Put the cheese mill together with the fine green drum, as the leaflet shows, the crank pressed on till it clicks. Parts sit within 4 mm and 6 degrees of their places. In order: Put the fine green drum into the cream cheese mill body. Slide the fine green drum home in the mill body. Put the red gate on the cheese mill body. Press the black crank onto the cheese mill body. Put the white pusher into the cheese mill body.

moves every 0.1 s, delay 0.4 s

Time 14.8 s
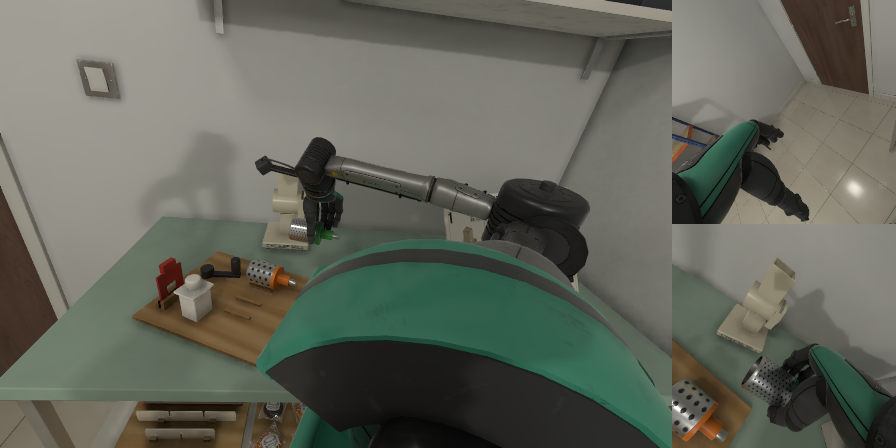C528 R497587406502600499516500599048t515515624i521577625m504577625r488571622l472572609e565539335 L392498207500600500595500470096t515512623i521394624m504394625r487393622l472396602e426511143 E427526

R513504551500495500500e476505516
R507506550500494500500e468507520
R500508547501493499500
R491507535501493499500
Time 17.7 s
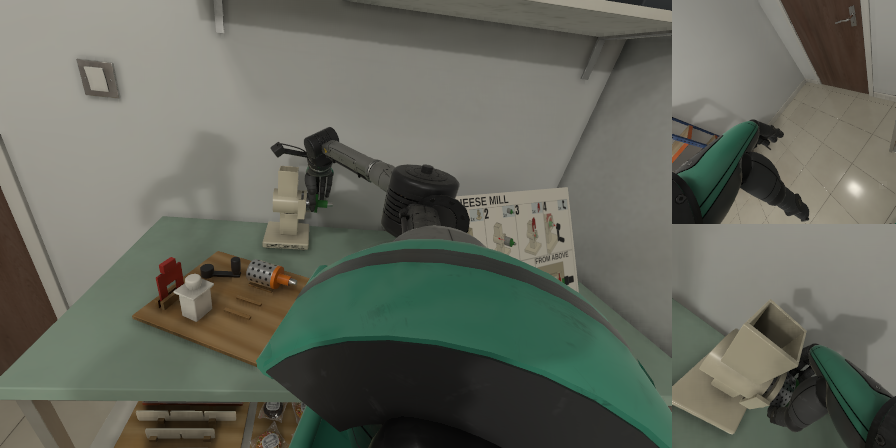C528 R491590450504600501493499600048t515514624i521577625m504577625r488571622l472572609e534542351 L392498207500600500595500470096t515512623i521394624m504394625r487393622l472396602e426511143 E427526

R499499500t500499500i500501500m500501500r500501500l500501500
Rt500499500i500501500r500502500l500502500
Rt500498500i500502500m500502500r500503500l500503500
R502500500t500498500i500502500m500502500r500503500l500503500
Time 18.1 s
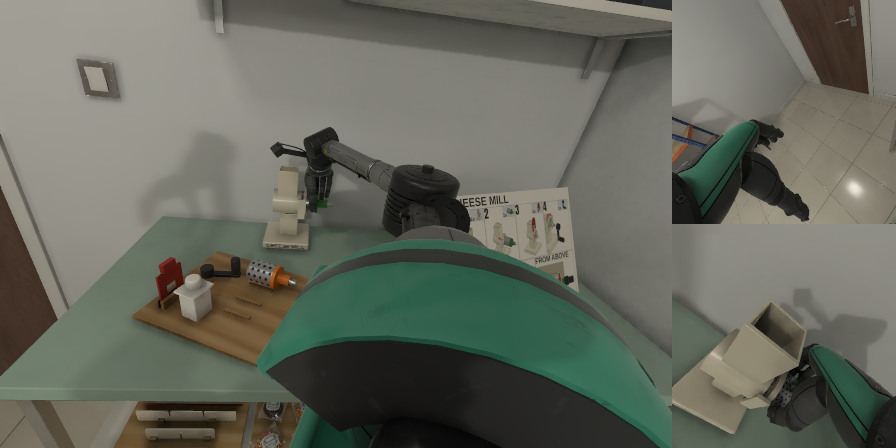C528 R491590450504600501493499600048t515514624i521577625m504577625r488571622l472572609e534542351 L392498207500600500595500470096t515512623i521394624m504394625r487393622l472396602e426511143 E427526

R512499500t500495500i500506500m500506500r500507500l500507500
R523499501t500505500i500497500m500497500r500503500l501504500
R531500501t500507500i500496500m500497500r500502500
R534500500499500502500t501517498i500491499m500494499
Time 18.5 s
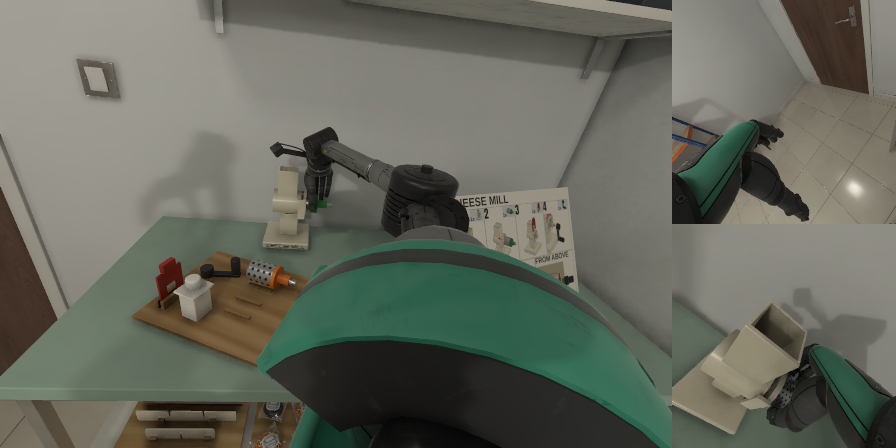C528 R491590450504600501493499600052t515512624i521579626m504579626r488572622l472574609e533542351 L392498207500600500595500470096t515512623i521394624m504394625r487393622l472396602e426511143 E427526

R536500498t500503500i500498500
R533500496500499502500t500505499i500496499m500497499
R523501489500499502500t500496500i500501500m500499500e527501488
R511500484t500497500
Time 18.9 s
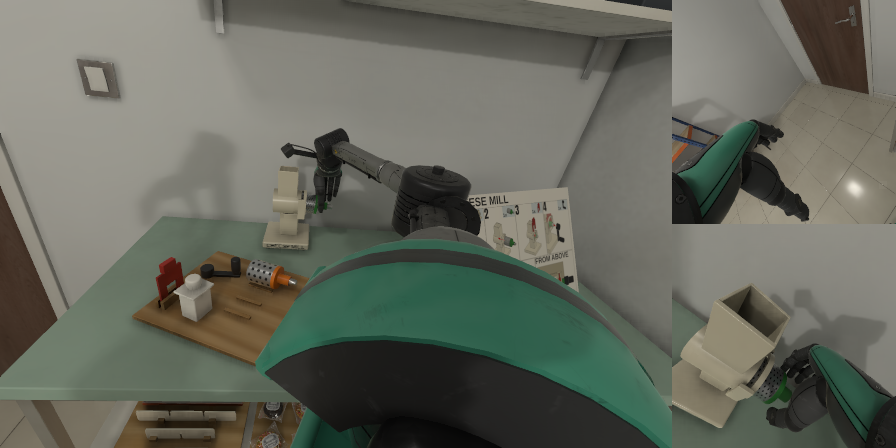C528 R499590450504600501493499600051t515514625i521579626m504579626r488577622l473579609e538541350 L392498207500600500595500470096t515512623i521394624m504394625r487393622l472396602e426511143 E427526

R498500485
R488499490
R483498495500500500500
R482498498
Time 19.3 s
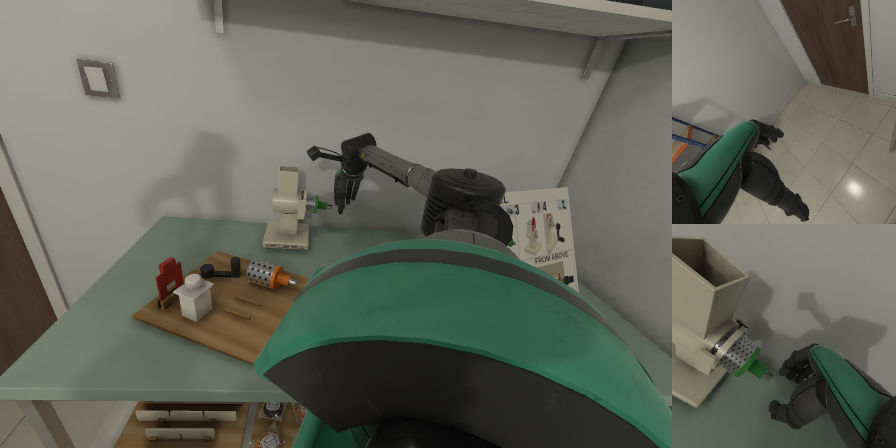C528 R512590448501600501492499600039t515521624i521574625m504576625r488577622l473579609e549541346 L392498207500600500595500470096t515512623i521394624m504394625r487393622l472396602e426511143 E427526

R482498499
R482498499
R482498498
R484498499
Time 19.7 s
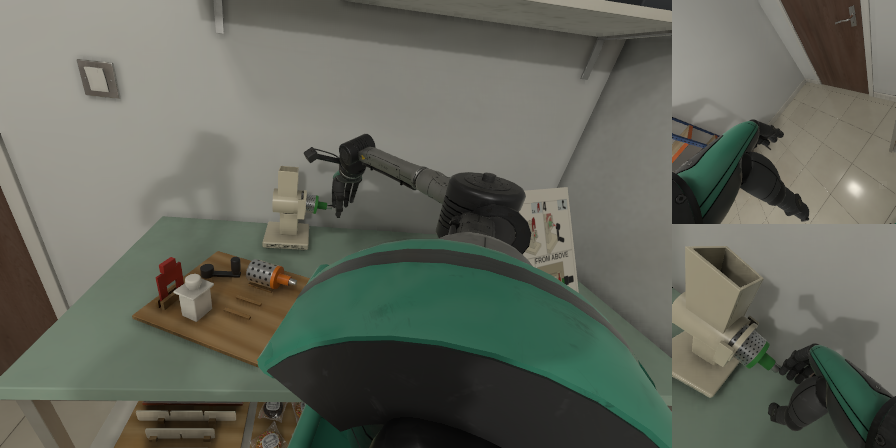C528 R508590444501600501492499600044t515517624i521576625m504576625r488577622l473579609e551541345 L392498207500600500595500470096t515512623i521394624m504394625r487393622l472396602e426511143 E427526

R487499499
R490499499
R492499499
hold
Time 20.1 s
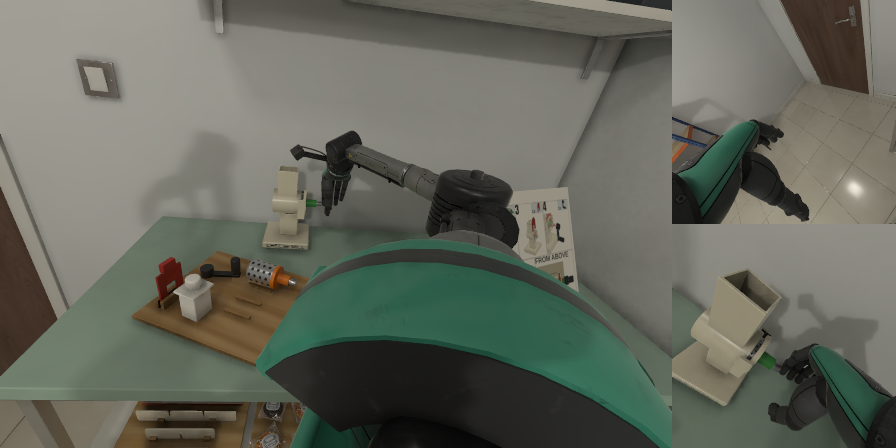C528 R500589443501600501492499600044t515517624i521576625m504576625r488577622l473579609e548541346 L392498207500600500595500470096t515512623i521394624m504394625r487393622l472396602e426511143 E427526

hold
hold
hold
R506498497i501501500
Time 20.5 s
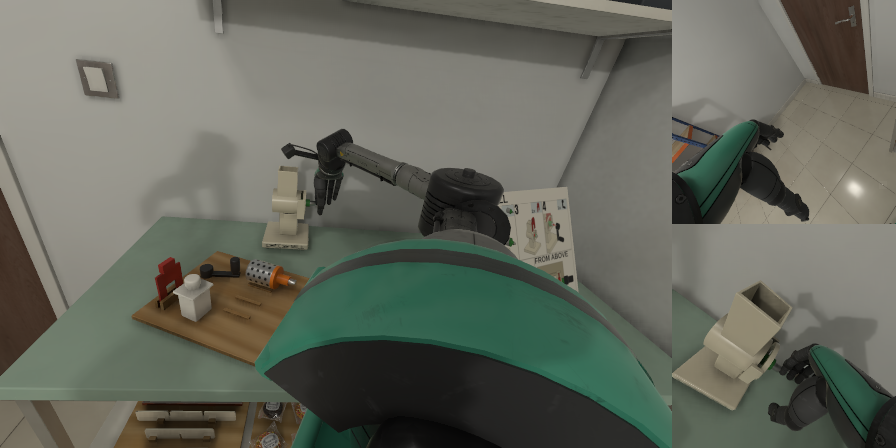C528 R497589443501600501493499600044t515517624i520576625m504576625r488577622l473579609e546541347 L392498207500600500595500470096t515512623i521394624m504394625r487393622l472396602e426511143 E427526

R511495492500500500500i501501501
R507490478500501500500e523500488
R496486464500502500500e525499486
R487485455500504500500e522498487
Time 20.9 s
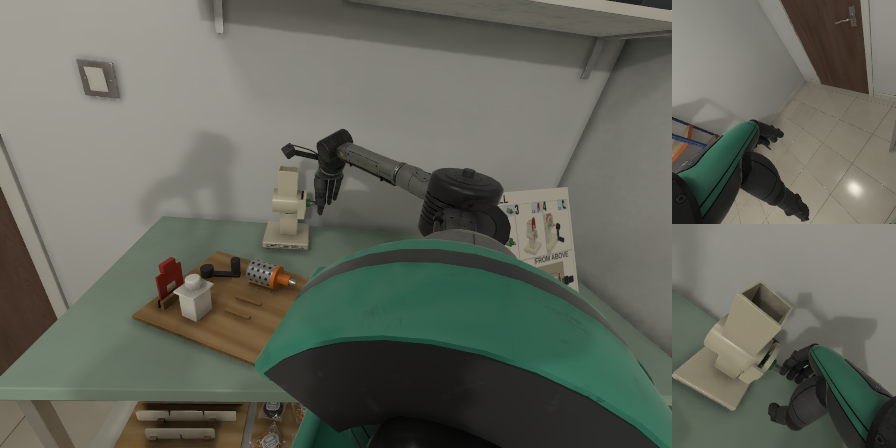C528 R497589443501600501493499600044t515517624i520576625m504576625r488577622l473579609e546541347 L392498207500600500595500470096t515512623i521394624m504394625r487393622l472396602e426511143 E427526

R480487452499505500500i500499499e516498490
R475490452499506500500e508499495
R471492454499506500500e500498500
R467495456499506500500e494499504
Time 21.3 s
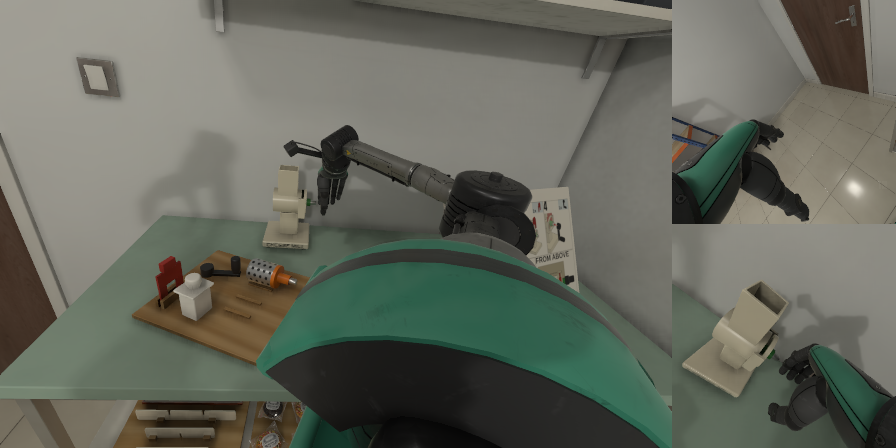C528 R498584432500600501495499600044t515517624i521577626m504576625r488577622l473579609e557539341 L393497207500600500595500470096t515512623i521394624m504394625r487393622l472396602e426511143 E427526

R464496458499505500500e488502508
R461497461499505500500
R459499462499505500500
R457501464499505500500
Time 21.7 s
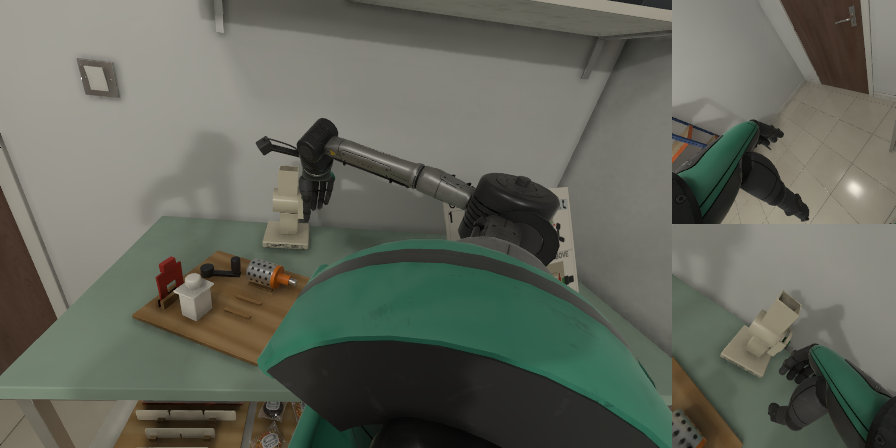C528 R489581414500600501502499600044t515517624i521576625m504576625r488577622l473579609e559539340 L392498207500600500595500470096t515512623i521394624m504394625r487393622l472396602e426511143 E427526

R456502466499505500500
R455503468499505500500
R454504470499505500500
R453505472500505500500
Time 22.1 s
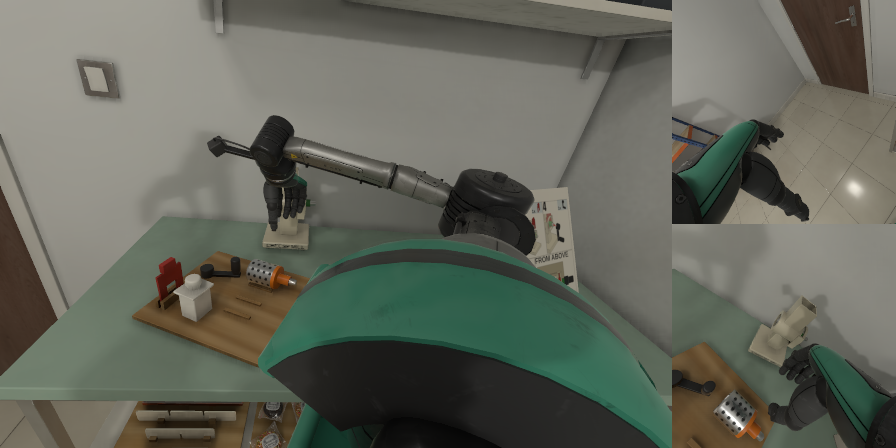C528 R473580397500600501510499600044t515517624i521576625m504576625r488577622l473579609e552540344 L392498207500600500595500470096t515512623i521394624m504394625r487393622l472396602e426511143 E427526

R453505473500505500500
R454506474500506500500
R456506476499506500500
R465506481499506500500e460502498
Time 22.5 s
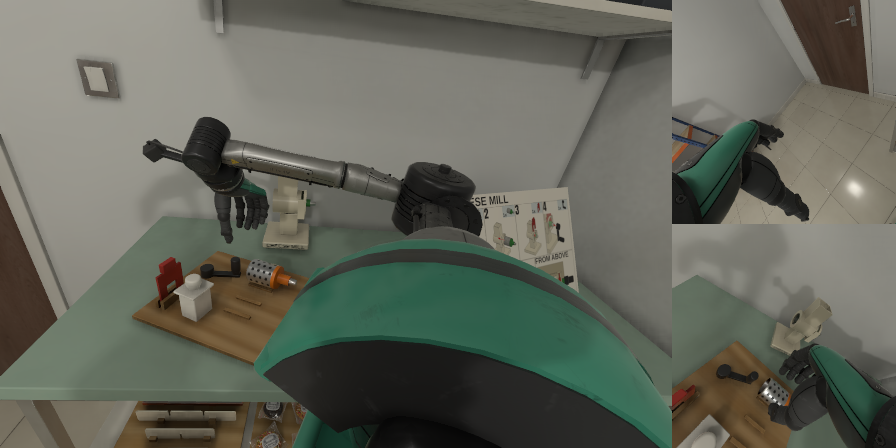C528 R451581382500600500518500598044t515517624i521576625m504576625r488577622l473579609e530542352 L392498207500600500595500470096t515512623i521394624m504394625r487393622l472396602e426511143 E427526

R476504487500505501500
R488502493
R496500498500501500500
hold
